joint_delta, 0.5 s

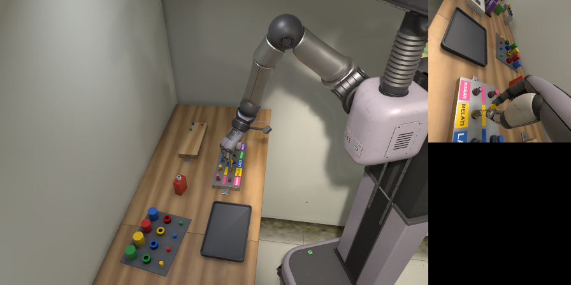R joints 137 1 -19 126 -63 42 25, 434 -191 77, 3 2 -100, 87 50 4, 1, tips 13 31 104, 13 50 105, 6 38 54, -8 35 49. Torso joints 817. Base. Camera 611 619 889, -11 -74 -66, -98 20 -6

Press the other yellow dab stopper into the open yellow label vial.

R449497508481544508463499t501508498i501492497m500500500r500500500 B500500500
